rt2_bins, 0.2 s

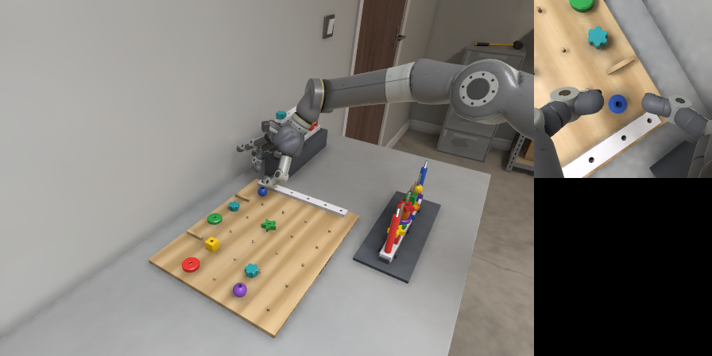R 881 -211 82, 44 38 -81, 77 -63 12, 38, tips 0 -32 158, 30 120 161, 0 30 160, -30 125 157. Base. Camera 469 536 595, 40 -76 -52, -88 -47 1

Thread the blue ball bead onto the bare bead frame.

0 128 128 110 128 128 128 190 128 128 128 128 128 128 128 128 128 128 128 128 128 128 128
